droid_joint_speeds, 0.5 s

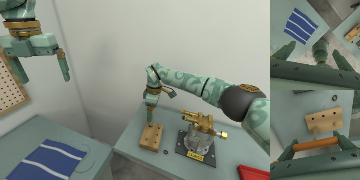R joints 93 16 -91 55 -125 105 122, 607 -145 987, 0 -1 -100, -90 44 -1, 104. L joints 133 33 -110 77 161 -122 83, 516 221 1239, 0 0 -100, 0 -100 0, 110. Torso joints 356. Base. Camera 149 -10 1413, 84 -9 -54, -11 -99 0

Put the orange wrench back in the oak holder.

[-0.04, -0.02, 0.00, -0.03, -0.01, -0.04, 0.01, 0.15, 0.00, 0.00, 0.00, 0.00, 0.00, 0.00, 0.00, 0.00, 0.000, 0.000, 0.000, 0.000]
